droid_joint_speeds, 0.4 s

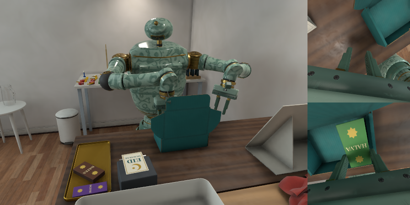R joints 96 19 -79 87 122 -120 106, 556 -68 110, 1 0 -100, 3 -100 0, 51. L joints 93 49 -72 102 122 -104 39, 553 205 141, 10 -25 -96, -71 -69 11, 32. Torso joints 207. Base. Camera 1383 -303 518, -92 19 -34, 21 98 0

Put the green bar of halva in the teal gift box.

[-0.03, -0.58, -0.09, -0.46, -0.18, 0.15, 0.05, 0.59, 0.00, -0.01, 0.00, 0.00, 0.00, 0.00, 0.00, 0.71, 0.000, 0.000, 0.000, 0.000]
